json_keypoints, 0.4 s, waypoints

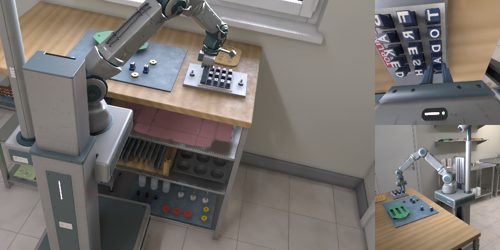R 455 -358 46, -6 7 -100, -100 0 6, 20. Base. Camera -948 -418 971, 76 5 -65, 17 -98 11
{"arm": {"points": [461.8, -367.0, 165.1, 475.1, -358.4, 44.4, 435.4, -358.5, 46.6]}, "base": [0.0, 0.0, 0.000]}

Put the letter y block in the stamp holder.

{"arm": {"points": [454.1, -356.5, 159.8, 463.9, -356.4, 39.8, 443.9, -356.3, 39.8]}}
